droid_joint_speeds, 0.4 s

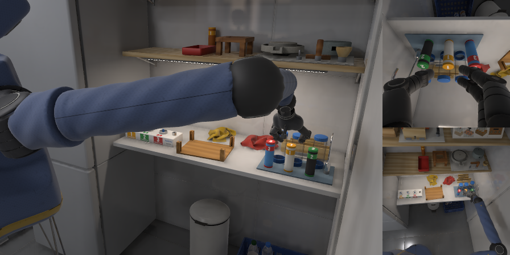R joints 113 54 -120 90 -38 0 19, 1015 -408 189, 63 22 -74, -33 94 0, 54, tips 0 -39 176, 15 37 178, -15 37 178. Torso joints 623. Base. Camera -46 -1044 652, 60 72 -34, 77 -64 0

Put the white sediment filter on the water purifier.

[-0.05, -0.03, 0.01, -0.04, 0.03, -0.01, 0.00, 0.64, 0.000, 0.000, 0.000, 0.000, 0.000, 0.000, 0.000, 0.000, 0.000, 0.000, 0.000, 0.000, 0.000]
